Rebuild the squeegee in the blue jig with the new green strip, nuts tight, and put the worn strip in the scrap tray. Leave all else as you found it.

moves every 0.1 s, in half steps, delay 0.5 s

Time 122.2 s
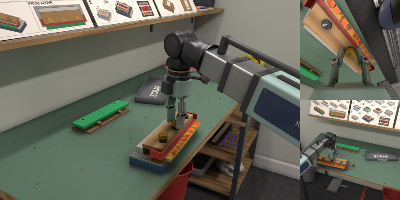C521 R522594453500600500538500407037e538544435

R500500500500650500500
R500500500500650500500
R500500500500650500500
R500500500500650500500
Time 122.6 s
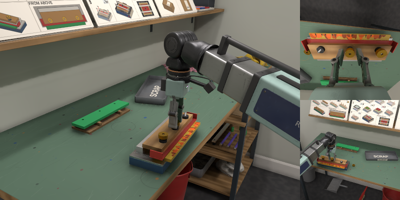C521 R522594453500600500452500412037e538544435

R500500500500650500500
R500500500500650502500
R500500500500650502500
R500500500500642500500
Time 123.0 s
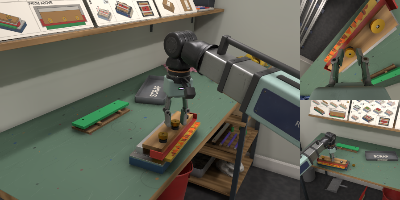C521 R522594453500600500402500482037e538544434

R500500500498602500500
R498500500500546500484
R500500500500470500500
R500500500500408500500
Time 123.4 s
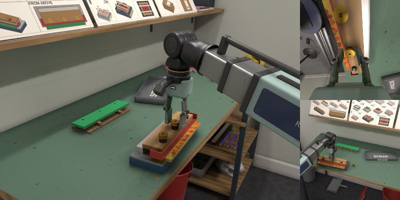C521 R522594453500600500425500566037e538544435

R500500500500368500500
R500500500500354500500
R500500500500350500500
R500500500500350500500
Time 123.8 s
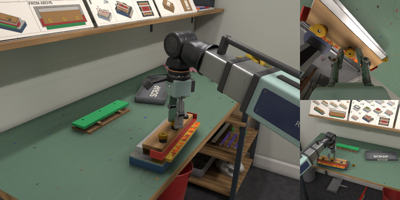C521 R522594453500600500467500595037e538544435

R500500500500350500500
R500500500500350500500
R500500500500350500500
R500500500500350500500
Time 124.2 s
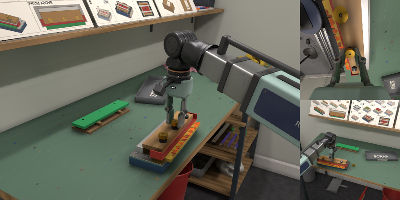C521 R522594453500600500412500548025e538544435

R500500500500350500500
R498500500500348500500
R498500500500348500500
R498500500500350500500
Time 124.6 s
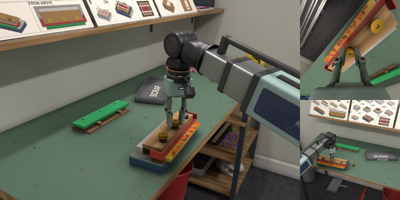C521 R522594453500600500408500462025e538544435

R500500500500350500500
R500500500500350500500
R500500500500350500500
R500500500500350500500
